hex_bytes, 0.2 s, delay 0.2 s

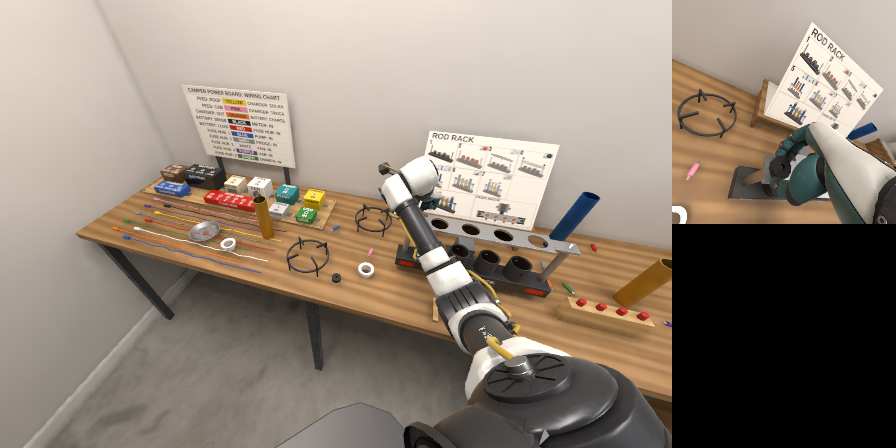R 245 511 611, -1 100 0, 61 0 79, 26, tips 15 25 124, 25 66 125, 6 67 125, -10 41 59, -21 40 53. Base. Head -28 42. Camera 763, 0 67 74, 100 0 0

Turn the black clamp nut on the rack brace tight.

7FB7FD8048027F9C5CE05800800800800800800800800800800800800800800800800800800800800
